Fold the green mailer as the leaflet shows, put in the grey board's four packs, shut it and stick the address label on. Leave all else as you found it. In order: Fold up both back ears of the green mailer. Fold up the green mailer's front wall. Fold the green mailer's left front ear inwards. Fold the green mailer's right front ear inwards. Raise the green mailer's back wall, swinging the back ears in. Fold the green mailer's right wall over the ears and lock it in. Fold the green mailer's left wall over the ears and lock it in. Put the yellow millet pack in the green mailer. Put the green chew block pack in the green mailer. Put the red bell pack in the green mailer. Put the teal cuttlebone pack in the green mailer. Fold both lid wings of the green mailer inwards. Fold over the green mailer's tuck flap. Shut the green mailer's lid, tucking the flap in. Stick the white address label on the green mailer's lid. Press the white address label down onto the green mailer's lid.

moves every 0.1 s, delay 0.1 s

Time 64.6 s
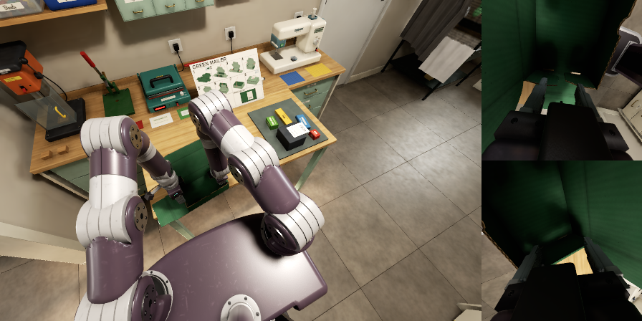C558 R471704362482590539455457578084e482583337 L432701331500600501553501415057e435578312

R502508500
R502509500
R502509500
R502510500
hold
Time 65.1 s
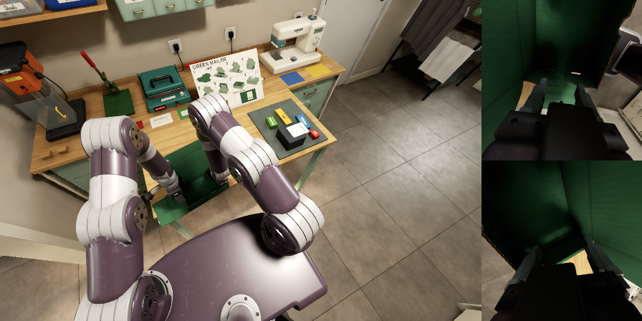C558 R471706362482589542455455577085e481585338 L431702332500600501553501415056e435578312

hold
hold
hold
R501504499 L501503498
R500499498496502499500 L501501498
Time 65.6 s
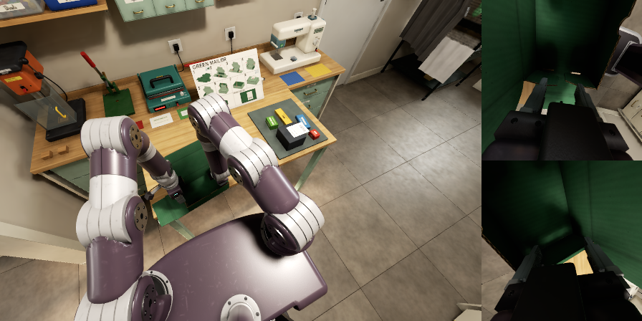C558 R471706362482589542455454577085e481585338 L431701332500600501553501415056e435578312

R501494499496508501500 L501499498
R502491500496515504500 L500497498
R506491502496526510500 L500494498
R511494505494536514500 L499492496499498499500
R513498505491540516500 L491489484494484496500
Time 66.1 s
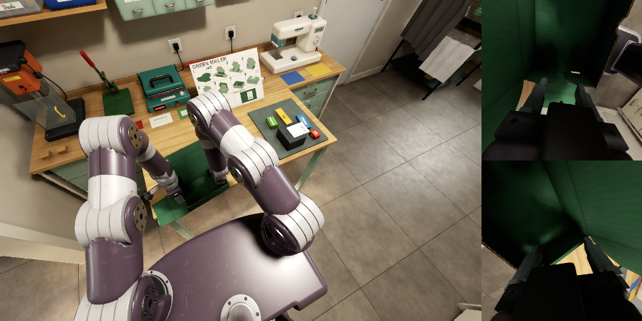C558 R473702362485590541485457589085e483581336 L432700330500600499553500415057e435576310

R512503503488540517489 L482488471490469493500
R509510499482541516500 L477496467492459488500
R504515494477540513478 L477505469496454486460
R500517493477537505500 L476509470498452486460
R497516494479533497475 L476509470499451486460
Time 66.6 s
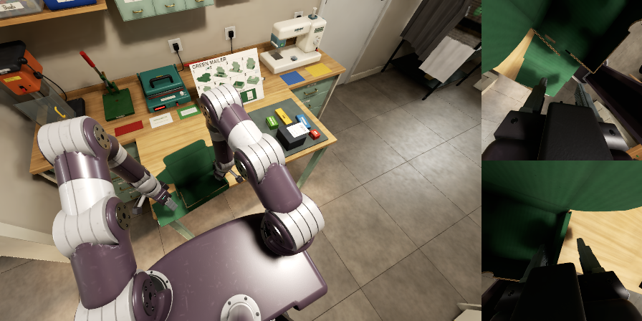C558 R477707362486596522560490579052e489583342 L422698316522597496591478466039e413576302

R496513495482524493500 L477509470500452486476
R497510496485515492481 L478510472500453487500
R499505498492507494500 L481517476499458488500
R500503499497502498500 L485524480500466489500
L491528489501480493500
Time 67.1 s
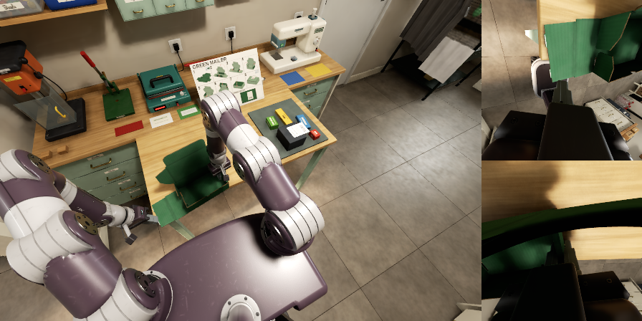C558 R476712362500600501582499557013e488588344 L410706302539589523579455542000e387587286

L497527497501493496500
L501516501
L501505500
hold
L501499500
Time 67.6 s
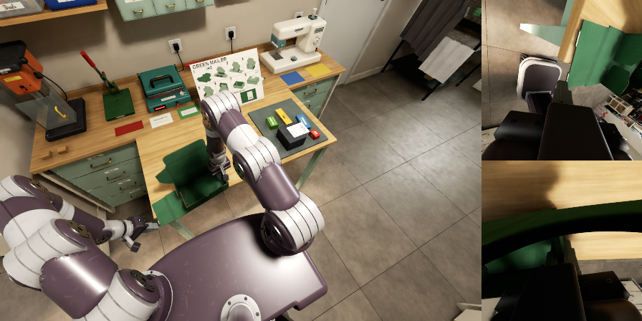C558 R476712362500600501582500557013e488588344 L408715300542586529571450550000e383596284

hold
hold
L501499501
hold
L501499501
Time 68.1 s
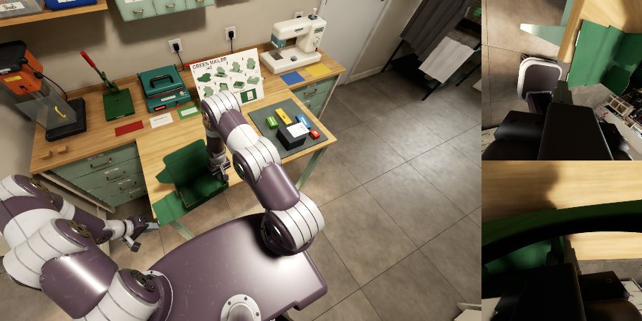C558 R476712362500600501582500557013e488588344 L408715301541587528571450550000e383596285

hold
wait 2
L505516504501500499500
L509528507502499497500
L509511506
L509488506
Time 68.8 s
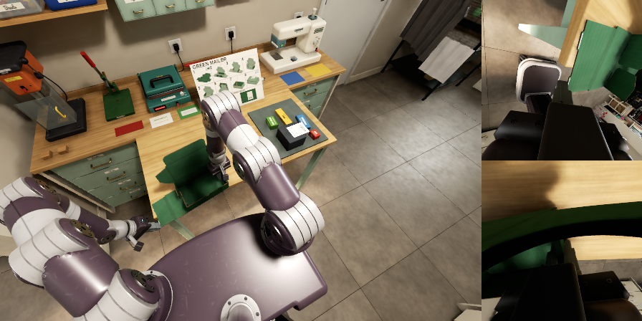C558 R476712362501600500582500557013e487589344 L409720302543585530570448549000e383602286

L510470507501500500500
L516464510502500498500
L521463515502500497500
L523464519503501496510
L522470521504501495508
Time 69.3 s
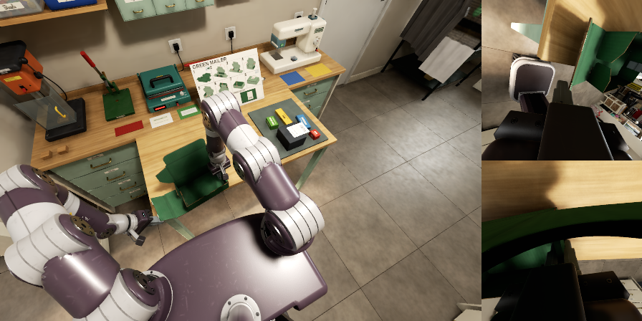C558 R476712362501600500582500557013e488589344 L416705308545583532568445548000e391587290

L518478523504500493529
L515489525505500492500
R500503497 L512500526506500492540
L510505524506500493526
L510508522505499494517
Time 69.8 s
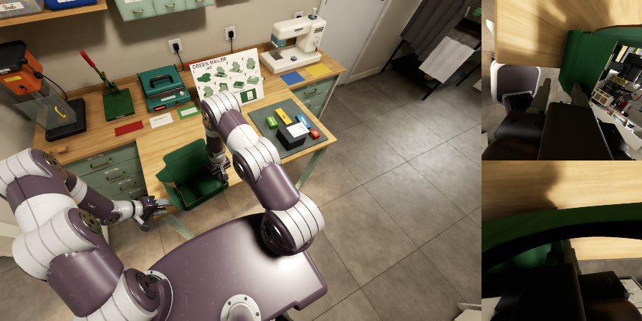C558 R476712362501600500583500556013e487588343 L424699320555575538561433543055e396588295

L512508520
L513507519501499499495
L514503517
L513500515500500501495
L513499513499500503500
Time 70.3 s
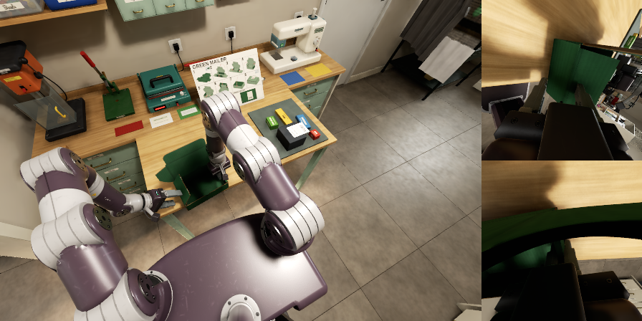C558 R476712362500600500583500556013e488589344 L430702330558571540558429541057e400593301

L512501510496500506496
L508504505492499511500
L503507500489499516492
L500509498487500519500
L499511498487501520494
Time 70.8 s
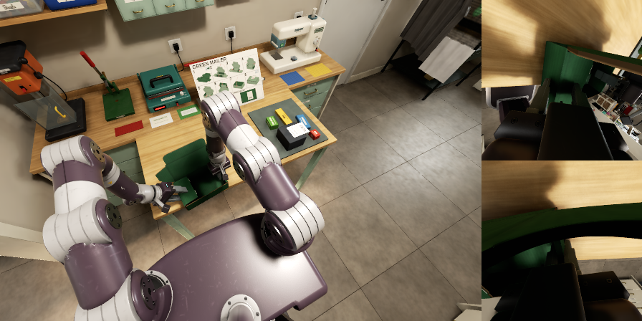C558 R476712362500600500583500556013e487589343 L434704334543585531569447549043e415586307

L498512497487501519500
L498513497488500517496
L498510497490500514500
L499507497492500511500
L499506497493500510500
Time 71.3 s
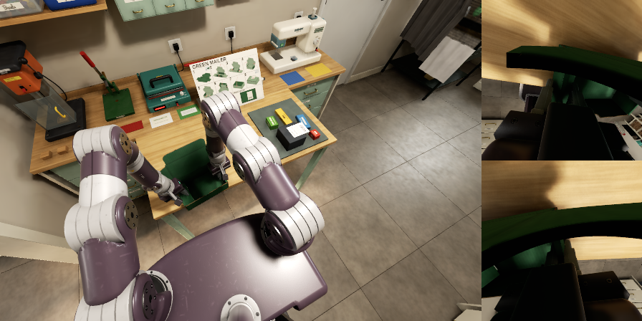C558 R475712362500600500583500556013e487588343 L433709333517598511580479556034e428585312

L498505498495500508500
L498503499498500505500
hold
hold
Re498503501 Le501502495
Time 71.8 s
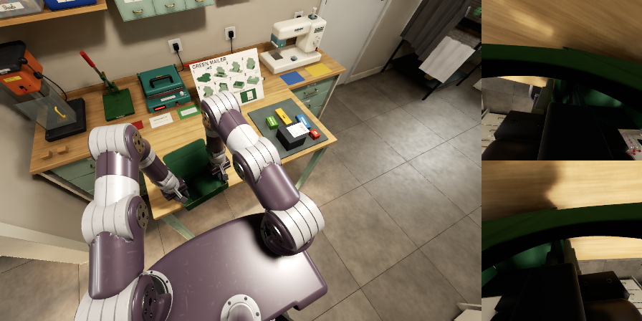C558 R475712362500600500583500556013e487588343 L433711334508599506581490557034e431586314

hold
Re499504501 Le502503492
Re499505501 Le502503491
hold
Re499505501 Le501503492
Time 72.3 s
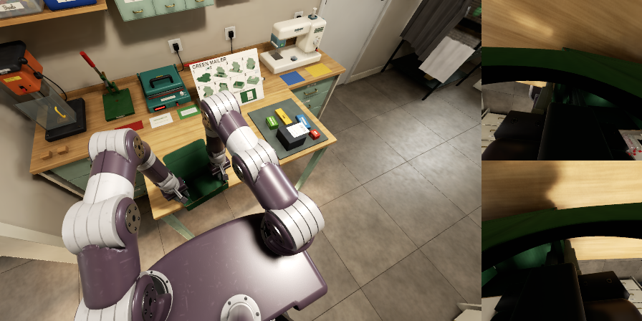C558 R475712362500600500582500557013e487588344 L433711333508600506581490557034e432587310

Re500503501 L500500499499500500497e502504490
Re500503501 L499501497496500505500e507503502
L498503496493500510495
L497502496492500512500
L494501494492500511484
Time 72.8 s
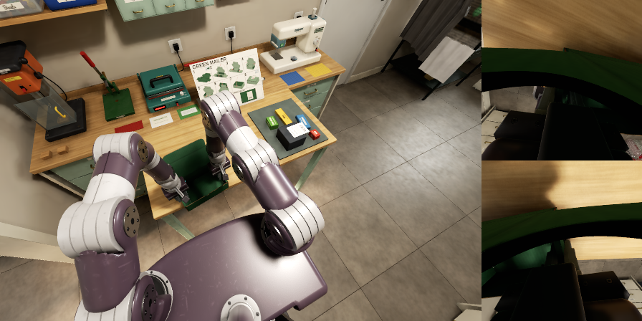C558 R475712361500600500582500557013e487588343 L432711333499600499582501557028e437589311

L492500493495499508500
L492501493496499505500
L496501497
L497500496
L497503496498499502495
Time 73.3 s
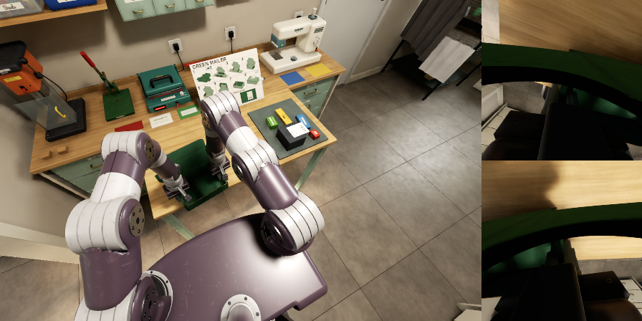C558 R475712361500600500582500557013e487588343 L430711332492600495582510557015e438588311

L498506496
L498510496
L497514496
L497514496
L497512496497499502500
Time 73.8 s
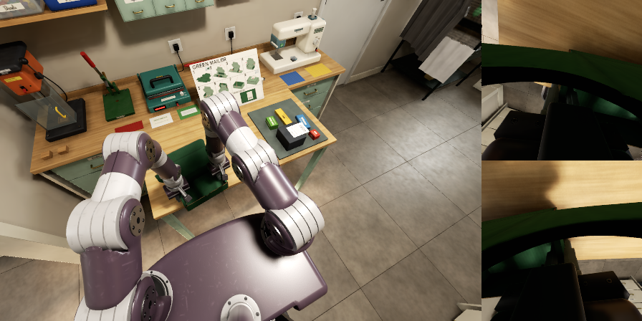C558 R475712362500600500582500557013e486589344 L430712332492600495582510557015e438590312

hold
hold
R502502499500499500519 L498509496498499501500
R502501499 L499505497499499499500
R500495501 L500500499501500496490
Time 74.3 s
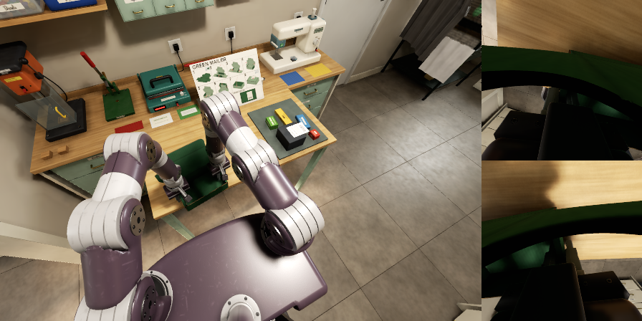C558 R475713361500600499582500557032e487589344 L430712332492600496582509557015e437590312

R499481500 L501499500502500494500
R499466498 L501499500503499495500
R502451498500502500500 L501499499502499497500
R508442497500503500500
R522444490500504500500
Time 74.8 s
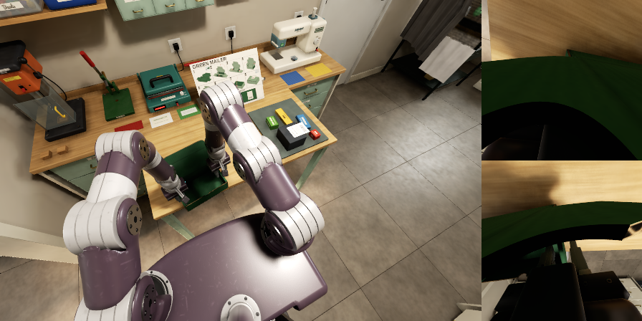C558 R476696361500600500583500556032e492571338 L431712332500600500582500557013e435589311

R536453482500504499500 L499498499
R545460476499504499500 L495492496500502500500
R549464474499504500500 L489486491500504500500
R550465473499504500500 L479488484500505500500
R550466473499503499500 L470493479500506500500
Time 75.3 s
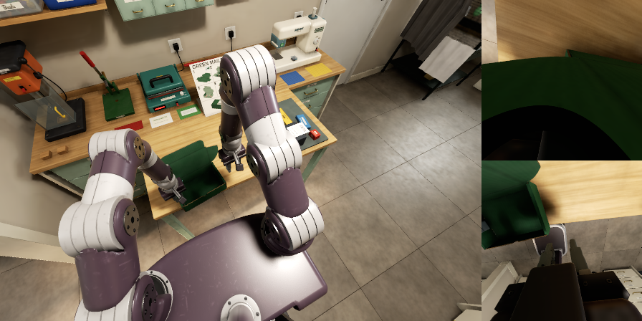C558 R497673351499600500587501550032e510549327 L427708329500600500584500554013e430584308

R550466473499503499500e537470465 L465496477500506500500
R547467474500504499500e535473460 L466497477500506500500
R539473478 L473497481500504500500
R529481483499502498500 L481497486500503501500
R516490491 L489499493
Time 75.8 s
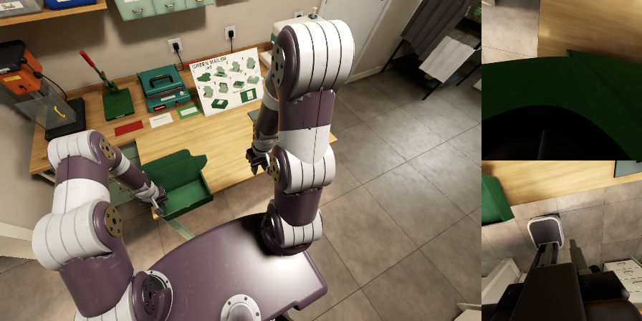C558 R519657340499600501589500545032e525537311 L412706320501600500589500546013e419582304

R506497497499501499500
hold
L501499499
hold
B502496500
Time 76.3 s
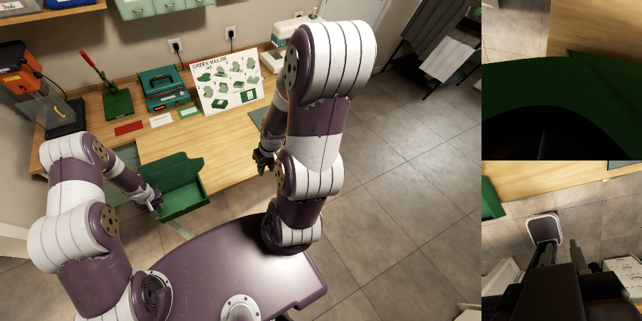C558 R523655338500600500590500543032e527535307 L409706318499600499590501544013e417582302

B506488500
B511479500
L502499502500500500500 B516471500
B520463500
B524457500
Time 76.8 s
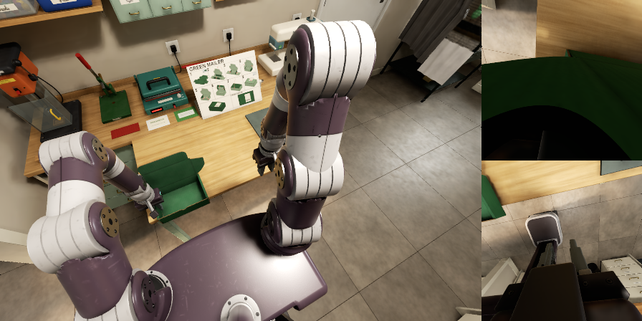C558 R524655339501600500590499543032e528535309 L410706318500600500590500544013e418581304

B527451500
B529446499
B531443499
B532441500
B533438500
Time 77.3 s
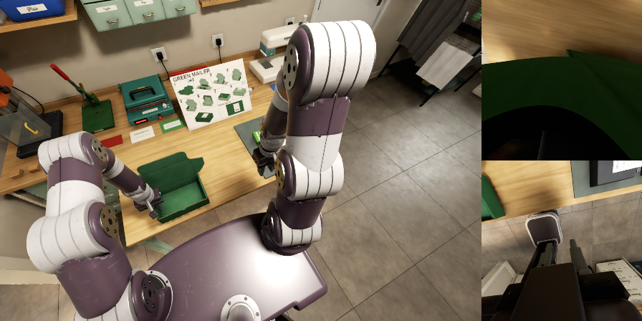C558 R523655338500600500590500543032e529535311 L409706318500600500590500544013e419581305

B533438500
R501499499 B533440500
B531443500
B529446500
B526451500
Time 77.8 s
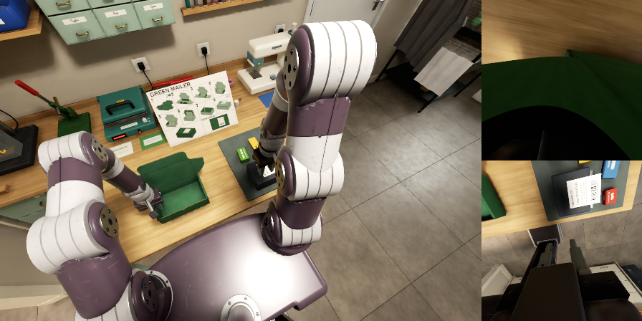C558 R523655337500600499590500543032e528535309 L409706317500600499590501544013e418581304

B524457500
B520464499
L499500499 B515472499
B511480500
B506488500
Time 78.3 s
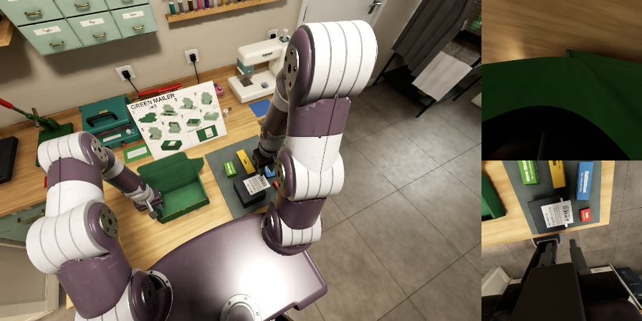C558 R523655337500600499590500543032e526535306 L409706317500600499590501544013e416581301

hold
hold
hold
hold
hold
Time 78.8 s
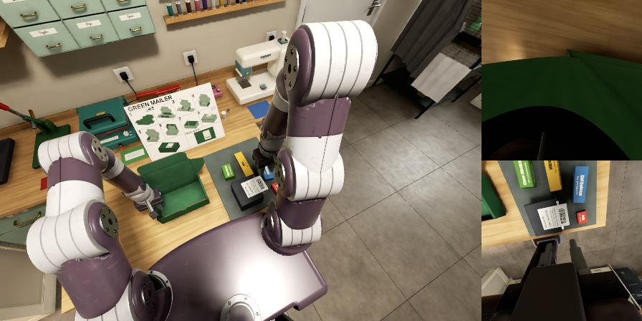C558 R524655338500600500590500543032e527535308 L409706318500600500590500544013e417582303

hold
hold
hold
R493507514 L500506499
R486516532500500500536 L500513499
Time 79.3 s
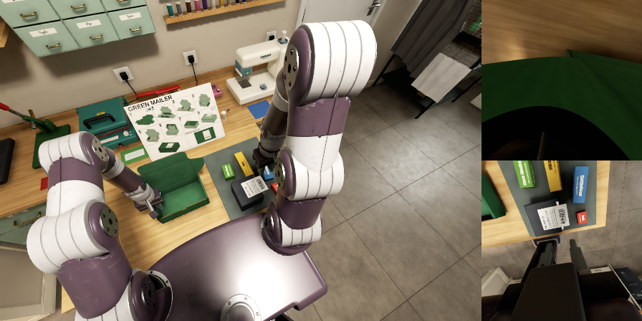C558 R523655338500600500590500543032e527535308 L409706318500600500590500544013e417582302

R480524545 L500513500
R478529549 L500509500500500500519
R478536547 L501505499
R480542543502500501500 L501499498
R481546541 L500486499
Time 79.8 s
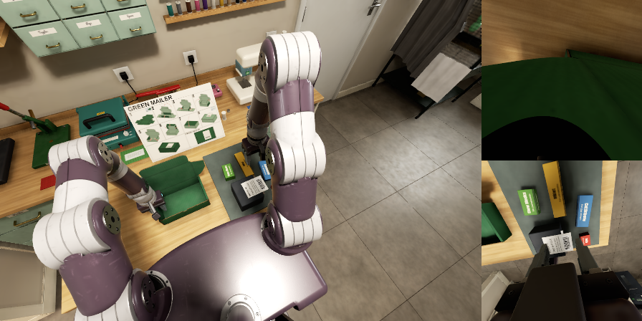C558 R513669359501600498590500543067e520549330 L409712317500600499590501544032e416587304

R482546539 L500473499501500500500
R487535529 L500466500
R492523519 L498467499
R496511509 L493480496
R498503503 L488495494
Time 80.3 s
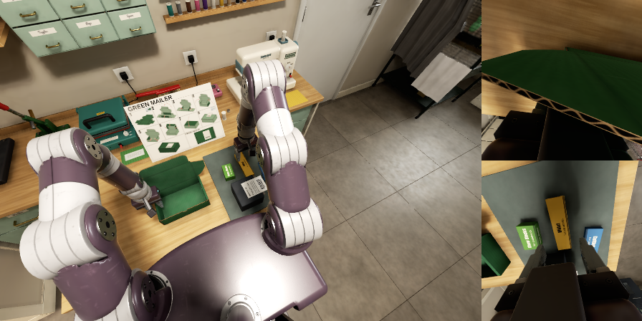C558 R505690377500600499590500543068e513571347 L409698317499600501590500544032e417574298

L490506494
L495511497
L499508499
L500504500500500500500
L500504499
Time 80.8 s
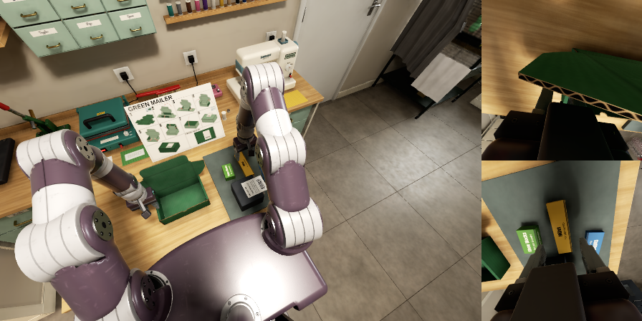C558 R505690378500600500590500543068e513571347 L405700316500600500590500544032e414576299

L499501499
L498485499499504500500
L495467498500512500500
L486458498500528500500
L478459497500544500500
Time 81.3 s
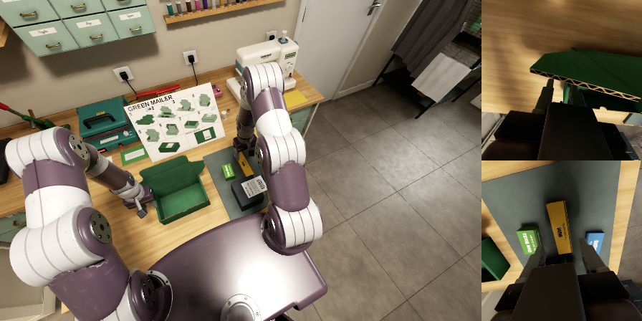C558 R505690378500600500590500543068e513571346 L405694316500600500593499537032e415570295

L470463498500554500500
L466466499500558500500
L465468499500559500500
L466469498500558500500
L472474498500548501500
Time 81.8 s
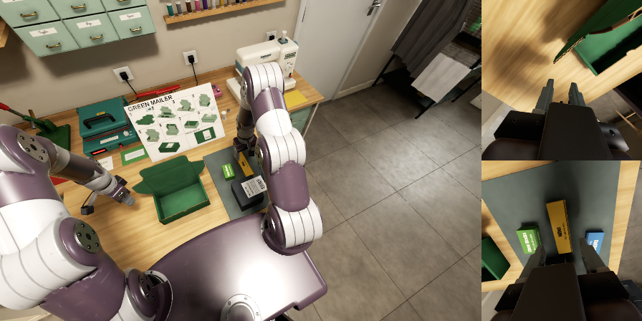C558 R505690378500600500590500543068e513571347 L387673315501600500578500437032e411558283

L480481499500535501500
L490490499500518500500
L497496499500506500500
hold
hold
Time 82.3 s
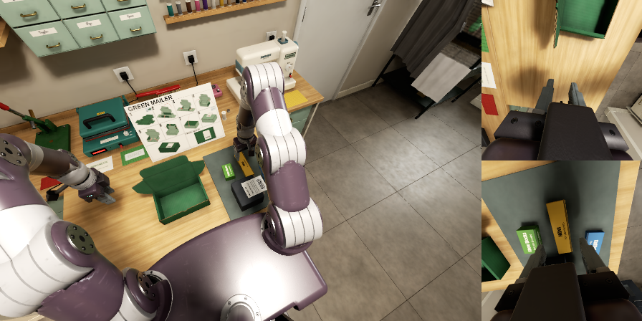C558 R505690378500600500590500543068e513571347 L380666315500600500544500410032e409556281

hold
hold
L500499498
hold
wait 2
R500513499
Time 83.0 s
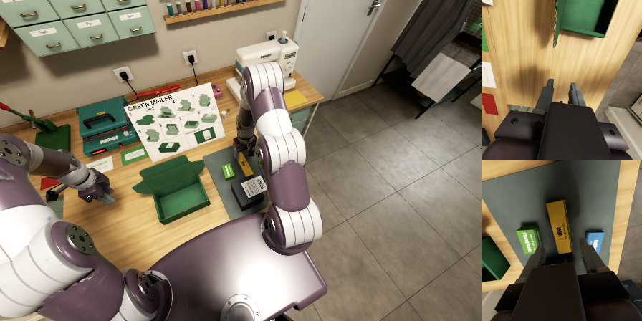C558 R505690378500600500590500543068e513571347 L380666314500600500544500410032e409556281

R500528500
R500541500500501500500
R500546500
R500536500
R500522499501500500471
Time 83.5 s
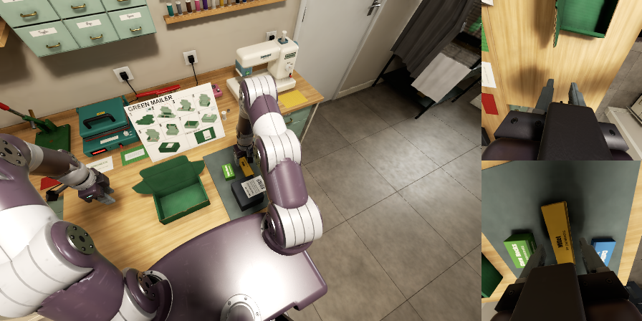C558 R505708378500600499590500543068e511587353 L380666314500600500544500410032e409556280

R500509498
hold
R501501499
R501498499500499500500
R501485499500491500493
